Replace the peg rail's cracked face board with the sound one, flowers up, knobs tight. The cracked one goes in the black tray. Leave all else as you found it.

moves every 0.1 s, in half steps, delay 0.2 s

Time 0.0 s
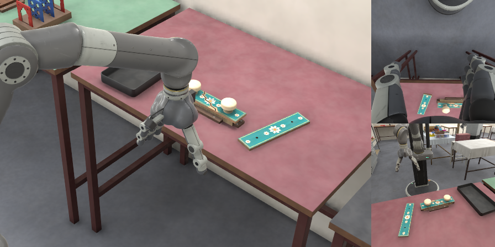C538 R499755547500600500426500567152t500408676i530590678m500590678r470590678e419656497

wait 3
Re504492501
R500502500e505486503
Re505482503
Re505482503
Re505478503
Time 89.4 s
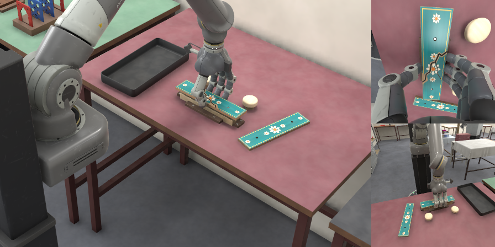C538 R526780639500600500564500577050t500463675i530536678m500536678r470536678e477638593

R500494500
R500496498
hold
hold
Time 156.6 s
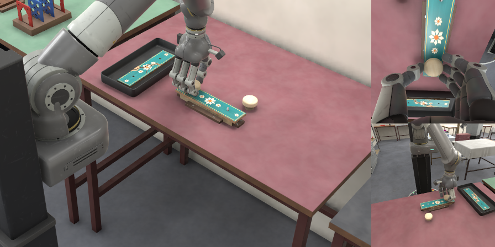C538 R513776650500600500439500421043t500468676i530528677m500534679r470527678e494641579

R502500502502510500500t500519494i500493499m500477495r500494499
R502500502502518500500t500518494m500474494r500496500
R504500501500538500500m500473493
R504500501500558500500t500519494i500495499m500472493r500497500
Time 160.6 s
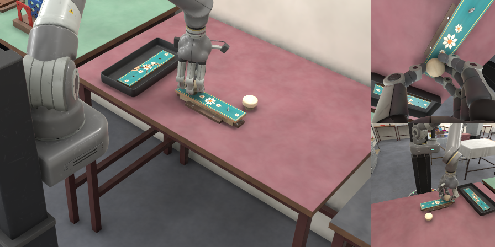C538 R513776651500600500479500402042t500472676i530519676m500537679r470515674e440651616

R500500498500496500500t500499500i500501500m500501500r500501500
R501500496t500498500i500503500m500502500r500503500
Rt500497499i500504500m500503499r500504500
R499500496t500494500i500510501m500505500r500511502
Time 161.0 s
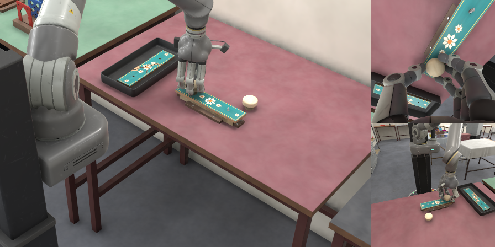C538 R513776651500600500480500402045t500470676i530520676m500539680r470515674e440651616

R499500496t500486499i500518501m500510499r500520503
R499500496t500485499i500516501m500506499r500523503
R498496498t500491500i500511501m500501499r500515502
R500486500t500497500i500505501m500496499
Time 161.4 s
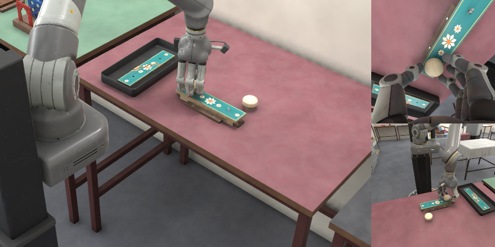C538 R513776650500600500480500402061t500462676i530533677m500546679r470529676e440650616

R502474500m500495500
R506462499500496500500t500501500m500496500r500501500
R523460497500484500500i500501500
R559478490500460500500
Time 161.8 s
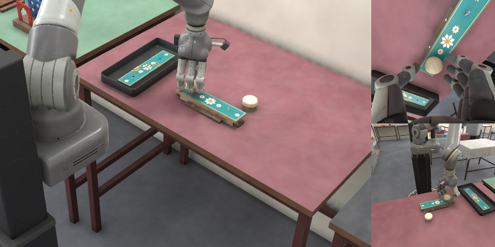C538 R513772650500600500481500402064t500456675i530540678m500543678r470540678e439649615

R589500484500440502500
R604512481500432502500
R606516481500428500500
R604516481500428500500
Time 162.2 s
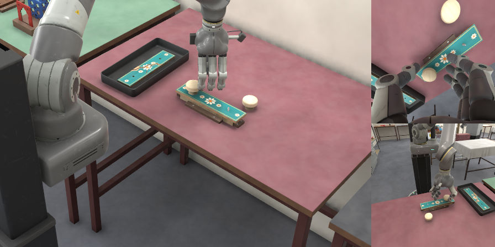C538 R528769648500600500515500401062t500456675i530541678m500542678r470541678e450647612

R596514481502434500500
R581514484502446500500
R562510488502458498500
R538506492502472498500
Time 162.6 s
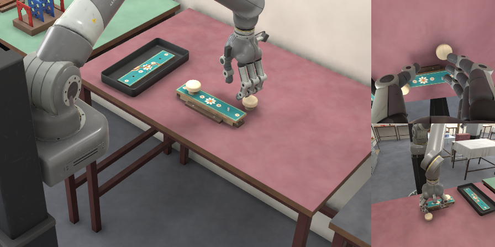C538 R550772644499600499563500422062t500456675i530541678m500542678r470541678e471653607

R522502494500486498500
hold
hold
hold
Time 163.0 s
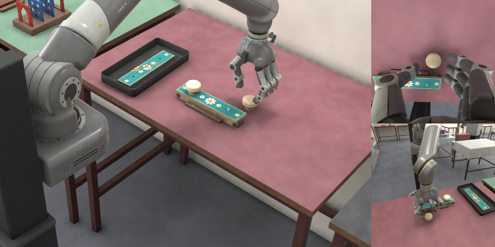C538 R558773642500600499576500435062t500456675i530541678m500542678r470541678e480657604

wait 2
R500500500
Rt500502500i500499500m500498500r500499500
R500510498t500503500
R502520498502498502500t500501500
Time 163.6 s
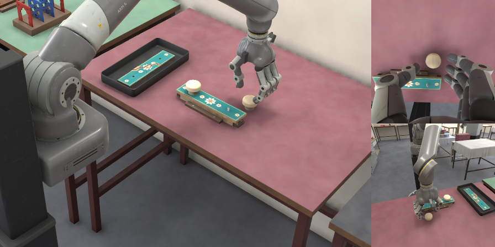C538 R558773642500600500576499435062t500456675i530541678m500542678r470541678e480657604

R502532498t500503500i500498500m500498500r500498500
R502538498t500501500i500499500m500499500r500499500
R500536500
R500528500
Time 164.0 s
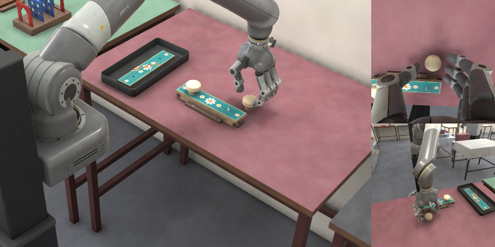C538 R558779642499600500577501436058t500458676i530540678m500540678r470539678e482659604

R498516500
R498506500
hold
hold
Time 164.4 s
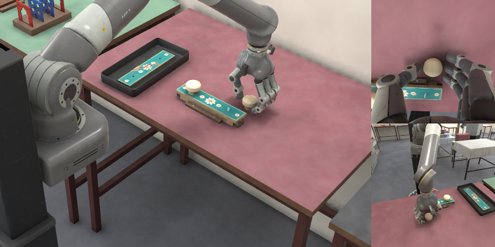C538 R558784642499600500577501436058t500459676i530539678m500539678r470539678e483663605

hold
Rt500506500i500494500m500493500r500494500
Rt500502500i500499500m500499500r500499500
Rt500510498i500495499m500495499r500495499
Rt500505500i500495500m500495500r500495500
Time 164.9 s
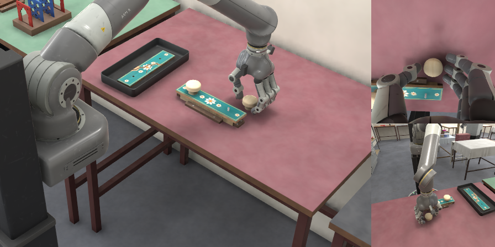C538 R558784642499600500577501436053t500461676i530537678m500537678r470537678e483663605

Ri500496500m500495500r500496500
R498500502t500498501i500496501m500501500r500496501
Ri500496501r500496501
R498498502t500508498i500497499m500495499r500497499
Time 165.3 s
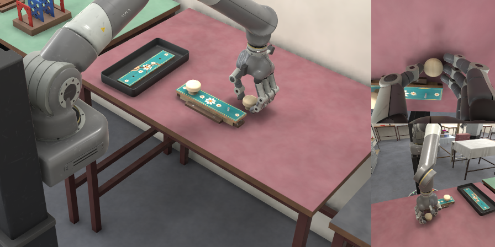C538 R558784642499600500577501436046t500465675i530533678m500534678r470532678e483663605

R500488500t500518495i500493498m500489498r500493498
R500472500t500525492i500489497m500485497r500490497
R500448500500496500500t500521493m500484496
R498432498500482500500t500517495m500479495r500494498
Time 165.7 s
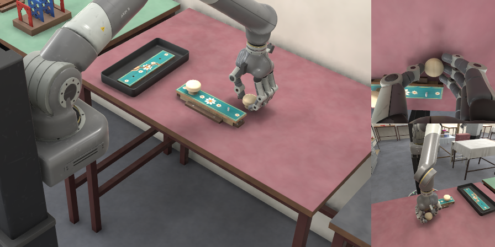C538 R558782642499600500576501436043t500470674i530527677m500535678r470527677e482662605

R493444493500446500500t500512497m500481496r500497500
R488470487500410500500t500509498i500499500m500483497r500500501
R486490487500394500500t500506499i500501500m500484497r500503501
R484498489500392500500t500504500i500503501m500486498r500504501e511474476
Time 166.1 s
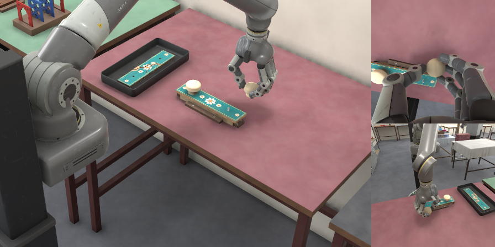C538 R556770641500600501592500461042t500473674i530521676m500538679r470521676e481653602

R484500489500390500500t500502500i500505501m500487498r500505501
R486500489498390500500t500501500m500488498
R486498487500392502500t500501500i500504501m500490498r500503501
R484498487500392502500
